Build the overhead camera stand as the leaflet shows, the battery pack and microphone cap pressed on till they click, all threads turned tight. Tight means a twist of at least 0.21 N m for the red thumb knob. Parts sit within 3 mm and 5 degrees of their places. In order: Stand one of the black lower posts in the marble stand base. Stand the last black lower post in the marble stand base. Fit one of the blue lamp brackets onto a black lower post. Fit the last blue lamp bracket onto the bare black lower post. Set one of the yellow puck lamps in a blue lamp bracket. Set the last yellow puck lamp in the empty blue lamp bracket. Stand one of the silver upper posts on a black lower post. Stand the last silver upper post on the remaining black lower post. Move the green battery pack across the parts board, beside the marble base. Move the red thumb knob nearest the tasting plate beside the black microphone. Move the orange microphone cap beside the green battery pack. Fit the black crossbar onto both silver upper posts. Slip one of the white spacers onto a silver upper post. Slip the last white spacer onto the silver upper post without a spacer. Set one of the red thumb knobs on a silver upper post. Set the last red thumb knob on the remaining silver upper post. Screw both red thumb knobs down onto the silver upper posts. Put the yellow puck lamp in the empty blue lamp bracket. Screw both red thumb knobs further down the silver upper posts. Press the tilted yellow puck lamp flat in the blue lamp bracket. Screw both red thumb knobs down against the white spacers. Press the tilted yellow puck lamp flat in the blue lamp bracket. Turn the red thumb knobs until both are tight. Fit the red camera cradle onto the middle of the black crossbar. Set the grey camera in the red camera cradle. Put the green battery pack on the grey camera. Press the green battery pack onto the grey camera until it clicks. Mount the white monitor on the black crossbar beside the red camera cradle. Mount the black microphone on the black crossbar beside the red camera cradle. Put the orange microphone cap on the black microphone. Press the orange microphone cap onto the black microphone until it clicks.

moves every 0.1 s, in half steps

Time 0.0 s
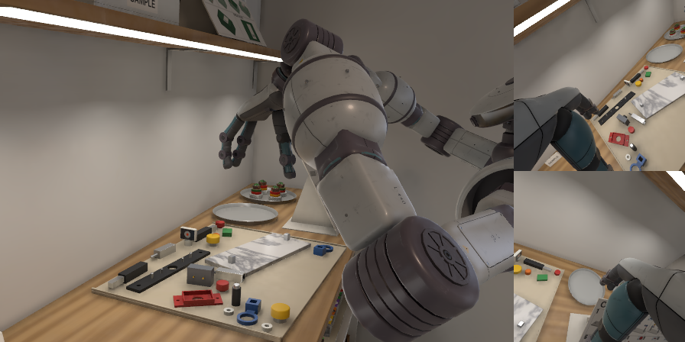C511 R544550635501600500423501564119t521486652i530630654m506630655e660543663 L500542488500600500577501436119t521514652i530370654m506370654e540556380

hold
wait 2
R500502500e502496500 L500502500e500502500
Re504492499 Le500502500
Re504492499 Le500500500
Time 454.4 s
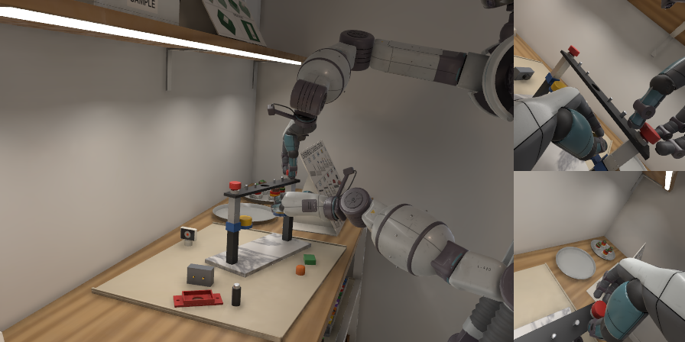C511 R527568604501600500498500600040t522528653i534589654m509588655e579475669 L521589595468526591594501533000t521454654i524429655m508446593e637596468

R500500500500496500500 Lt499501499
R500500500500484500500
R500500500500472500500
R500494500500466500500
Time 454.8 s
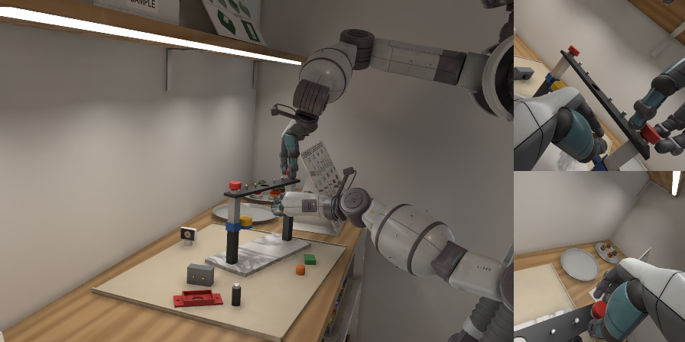C511 R527568604501600500487500599040t522528653i534588654m509588655e580474671 L521589595468526591594501533000t521455653i524429655m508446593e637596468

R500490500500466500500t500502500m500498500
R500492500500466502500t500506500i500496500m500495500
R500498500500468500500t500509500i500493500m500492500e513482519
R500500500500480500500t499510500i500490501m500495500 Lt500500501
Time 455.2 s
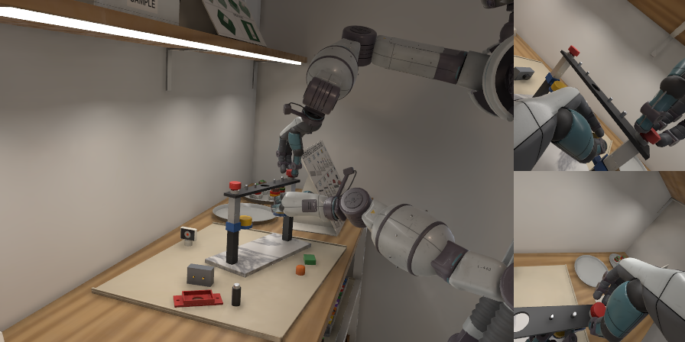C511 R527567604501600501463500593030t522533653i534584654m509583655e582471674 L521589595468526591594501533000t521455653i524429655m508446593e637596468

Rt499504500i500496500m500495500
R500504500498514500500t499497500i500496500m500499500
R500504500498530500500t500505498i499497499m500497498
R500506500500536500500t502517495i499492498m499493497
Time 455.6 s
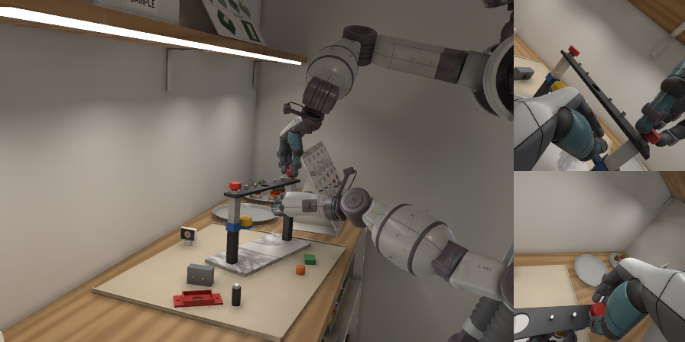C511 R527567604501600499470501595025t521534653i534578654m509581655e582472674 L521589594468526591594501533000t521454654i524429655m508446593e637596468

R500504500502534500500t503527492i498489497m499489496e488512477
R500504500500532500500t504529491i498488496m499487495 Lt500500499
R500504500500530500500t505527491
R500504502500528498500t507526491i498488496 Lt500499499
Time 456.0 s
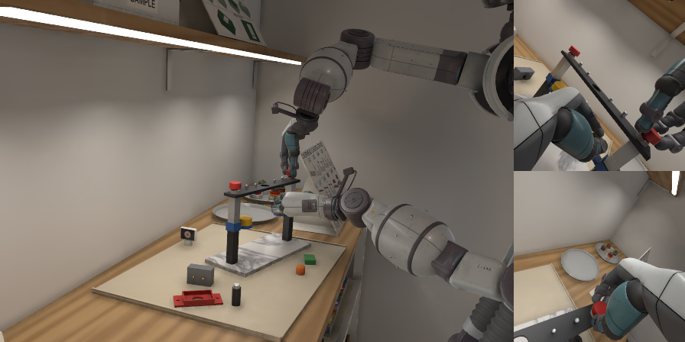C511 R527567604500600500493500600020t518538652i534576654m509581654e580474670 L521589594468526591594501533000t522454653i524429655m508446593e637596468

R502504502500524498500
R502506502500522498500m499486495
R502506502500520500500
R502506502500514500500t511526492 Lt499500501
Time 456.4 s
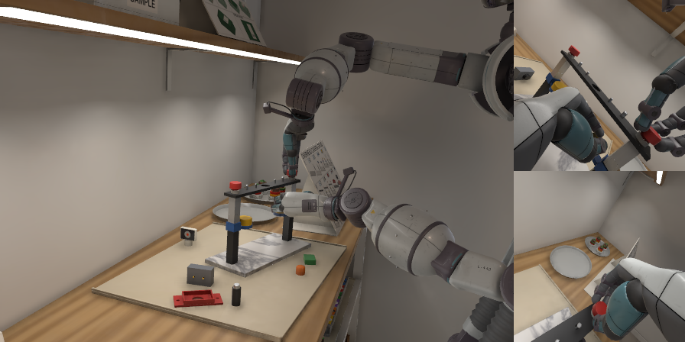C511 R527567604500600500509500600019t516538652i534575654m509581654e579477668 L521589594468526591594501533000t522454653i524429655m508446593e637596468

hold
hold
R502502500t503526491i498494498
R502502500500498500500
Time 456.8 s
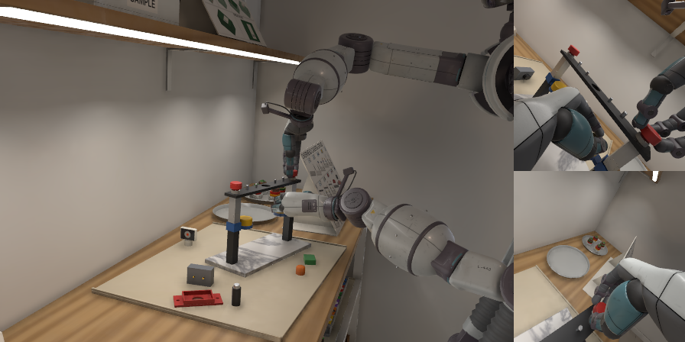C511 R527568604500600500511500599017t523538653i533573653m508579654e579478668 L521589594468526591594501533000t522454654i524429655m508446593e637596468

R502504500500484500500e504488503
R502504500498474500500t502520494i499495499m500490497 Lt499500499
R504504501498480500500t500507498i500498499m500497499
Rt499499500i500499500m500501500
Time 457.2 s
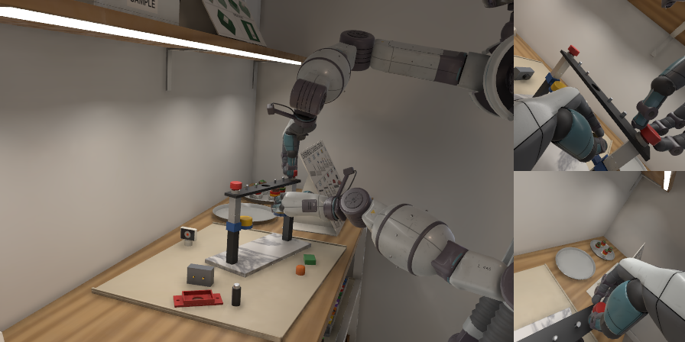C511 R527568604500600500498500600018t525538653i534574653m508579654e580475669 L521589595468526591594501533000t521454653i524429655m508446593e637596468

Ri500500499
Rt498500500i500501500m500501500
Rt499500500m500501500
R502502500500498500500t499498500i500503500m500504500
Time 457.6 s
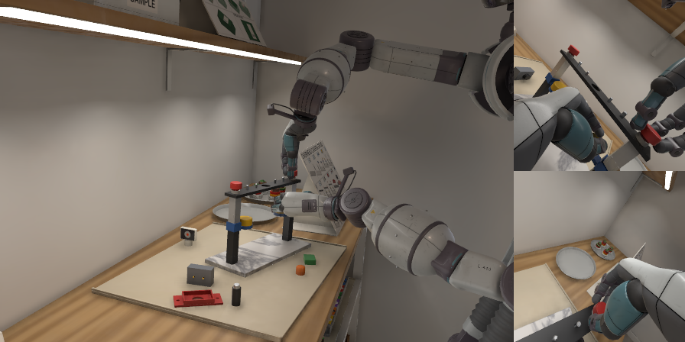C511 R527568604500600500498500600022t524536653i534575653m508581654e580475669 L521589594468526591594501533000t522454653i524429655m508446593e637596468

Rt498493499i500509500m500507500
R500500500t497491499i500513501m501507500 Lt499500501
Rt498493500i499511502m501504501
Rt499498500i500505501
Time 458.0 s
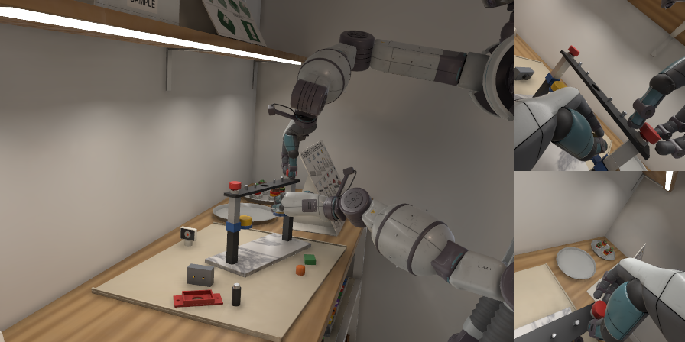C511 R527568604500600500497500600041t522527653i533588654m509588655e580475669 L521589595468526591594501533000t521454654i524429655m508446593e637596468

hold
R500500500500498500500t500501500i500499500m500499500
R500500500500486500500
R500500500500472500500 Lt500501499
R500494500500466500500
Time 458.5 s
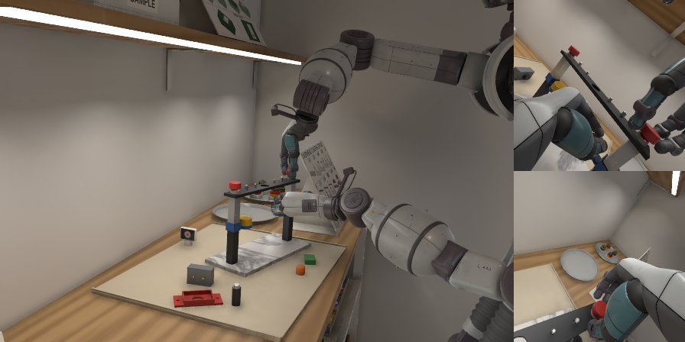C511 R527568604501600500487500599039t522528653i534588654m509588655e580474671 L521589594468526591594501533000t521454654i524429655m508446593e637596468

R500488500500466500500i500499500m500498499
R500490500500466500500t500504500i500495500m500494499e513476521
R500498500500468500500t500508500i500492500m500491500e511480518
R500502500500480500500t499510500i500490500m500494500 Lt500499500
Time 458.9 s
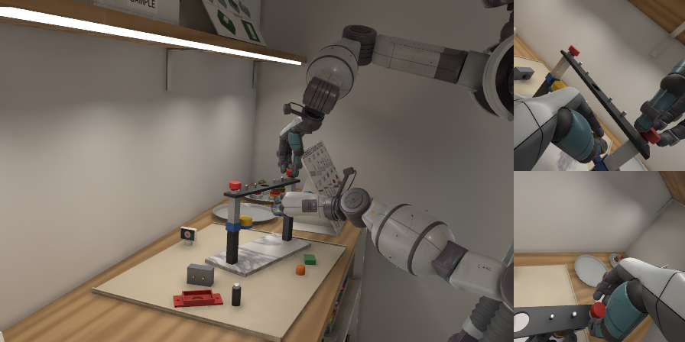C511 R527567604501600500463500593031t522531653i534583655m509582654e582470674 L521589595468526591594501533000t521455653i524429655m508446593e637596468

R500500500t499509500i500495500m500496500
R500502500498514500500t500498500i500501500m500499500
R500504500498530500500t501508498i499497499m500494498
R500506500500536500500t502518494i499491497m499489496
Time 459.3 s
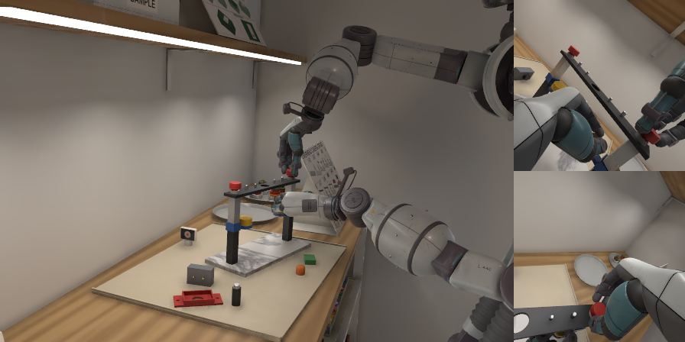C511 R527567604501600499470501595024t521535653i533579655m509580655e582472674 L521589595468526591594501533000t521454653i524429655m508446593e637596468

R500504500502534500500t503526491i498487496m499486494
R500504500500532500500e489512480
R500504500500530500500t504525492i498488496m499485494
R500504500500528498500t506524492
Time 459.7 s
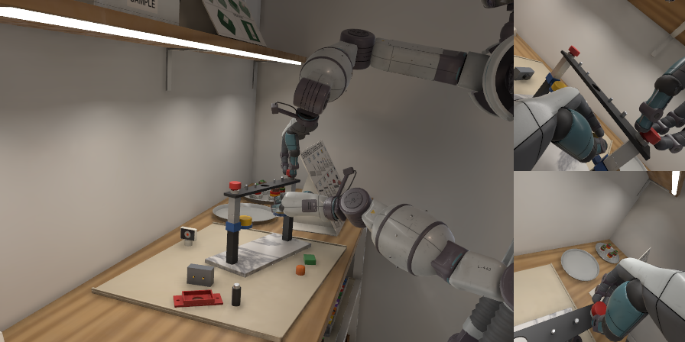C511 R527567604500600500493500600020t518537652i534576654m509579654e580474670 L521589594468526591594501533000t521454653i524429655m508446593e637596468

R500504500500524498500t508525492
R500504502500522498500
R502504502500520500500
R502504502500514500500
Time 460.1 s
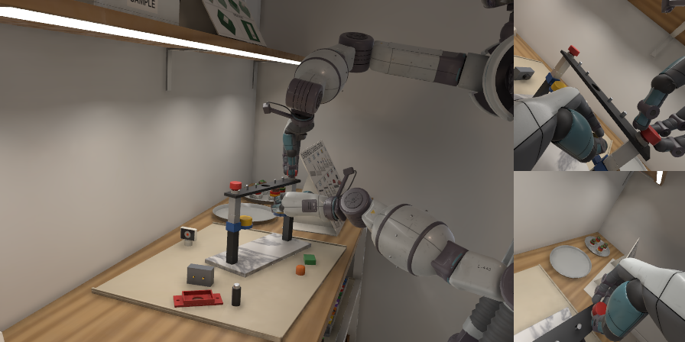C511 R527568604501600500509500600019t519537652i534574653m508579654e579477668 L521589594468526591594501533000t522454653i524429655m508446593e637596468

R502504500
Rt508526492i498493498m500485494 Lt499500501
hold
hold
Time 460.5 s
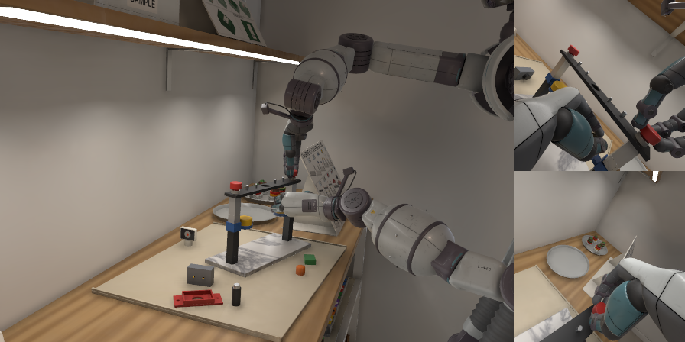C511 R527568604501600500511500599018t523537653i533573653m509578654e579477668 L521589595468526591594501533000t521454654i524429655m508446593e637596468

hold
R500504500500484500500
R500504500500472500500t502519494i499495499m499489496
R502504500498478500500t500506499i500498500m500496499 Lt499501499
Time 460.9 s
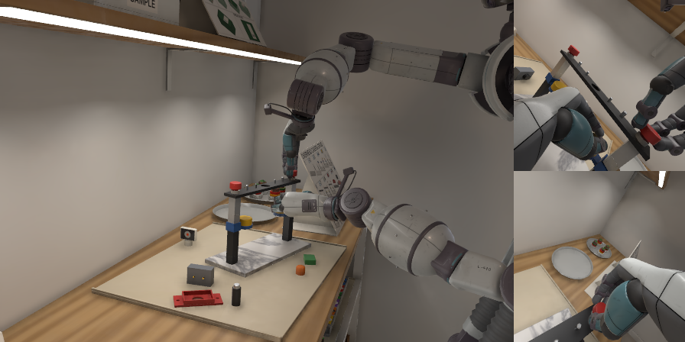C511 R527568604501600501501499600018t525537653i533574653m509578654e579476669 L521589594468526591594501533000t521454654i524429655m508446593e637596468

R502504500t499499500i500500499m500501500
Rt498499500i500500499
Ri500501500m500502500
Rt499500499
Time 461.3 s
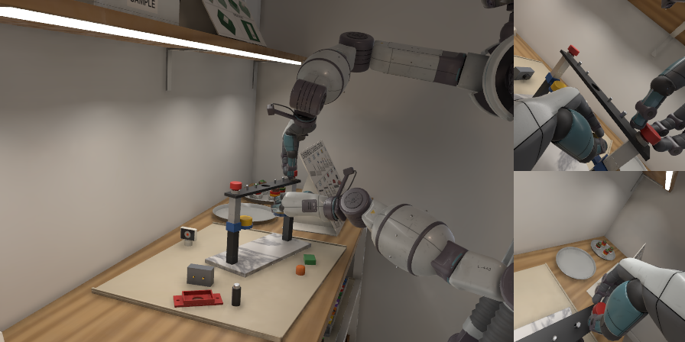C511 R527568604501600500498500600022t524535653i533575653m509580654e579476670 L521589595468526591594501533000t521455653i524429655m508446593e637596468

Rt499498499i500503500m500503500
Rt498493500i500509500m500507500
Rt497492500i500513501
Rt498495501i500509502
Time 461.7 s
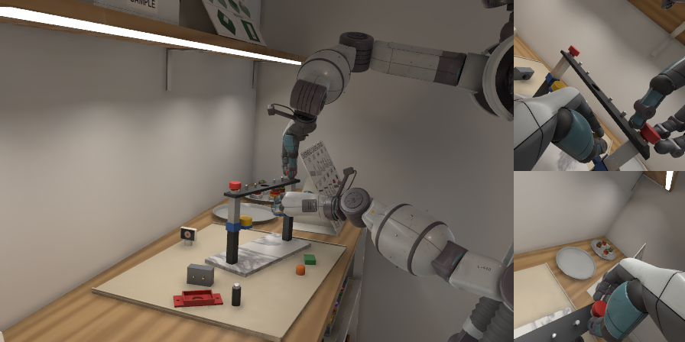C511 R527568604501600500498500600035t523529653i533584653m509586654e580476670 L521589595468526591594501533000t521455653i524429655m508446593e637596468

R500500500500498500500t499499501i500504501
R500500500500486500500e504486503
R500500500500472500500m500501501 Lt500499501
R500492500500466500500
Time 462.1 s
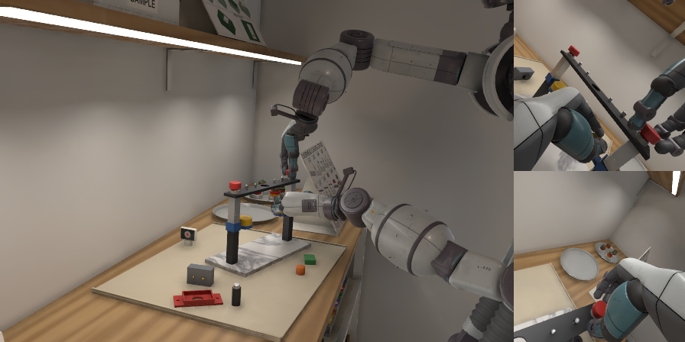C511 R527568604501600500488500599039t522528654i533588654m509587654e580474671 L521589594468526591594501533000t521455653i524429655m508446593e637596468

R500488500500464500500t499504499i500499500m500499500 Lt500499500
R500490500500466502500t499507500i500495500m500495500
R500498500500468502500t500510500i500492500m500492500
R500502500500480500500t500504500i500490500m500490500
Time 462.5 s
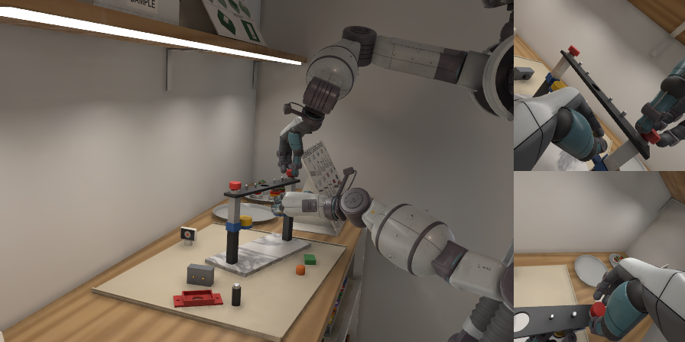C511 R527567604501600500463500593028t521534654i533583655m509583655e583471675 L521589595468526591594501533000t521454653i524429655m508446593e637596468

R500500500500496500500t500499500i500495500m500495500
R500502500500514500500t500501499i501500500m500499499e496500491 Lt500501500
R500504500500528500500t501514497i500498499m500496498
R498504500500536500500t502524493i499492497m500492496
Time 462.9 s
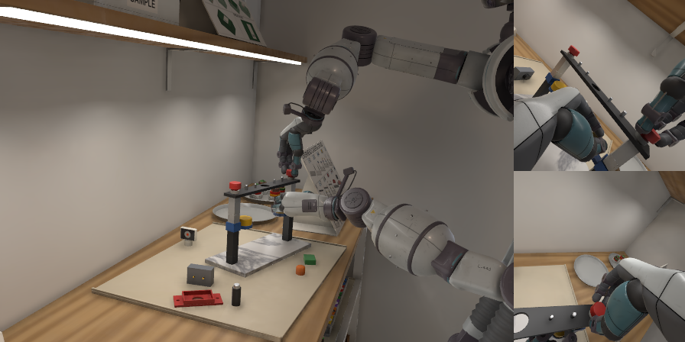C511 R527567604501600500470500595024t521535653i534579654m509580655e582472673 L521589595468526591594501533000t521454653i524429655m508446593e637596468

R498504500500536500500t503529491i498488496m499487495
R500504500500532500500i498488496
R500504500500530500500t505523493i498490497e493510484
R502504502500526498500t507525491i498488496m500485494
